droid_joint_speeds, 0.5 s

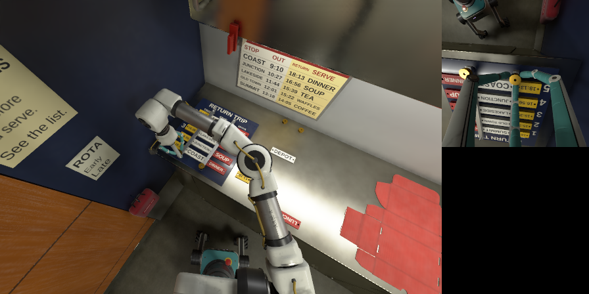R joints 119 -15 -95 50 -74 98 -154, 552 239 52, 1 -10 -100, 78 63 -5, 27, tips 0 -19 199, 17 9 200, -17 11 199. Torso joints 200. Base. Camera 216 7 819, 45 5 -89, 10 -99 0

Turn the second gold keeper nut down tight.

[-0.05, 0.13, 0.07, 0.16, -0.02, -0.10, -0.32, 0.82, 0.000, -0.005, 0.000, 0.002, 0.001, 0.000, -0.002, 0.001, 0.000, 0.000, 0.000, 0.000, 0.000]
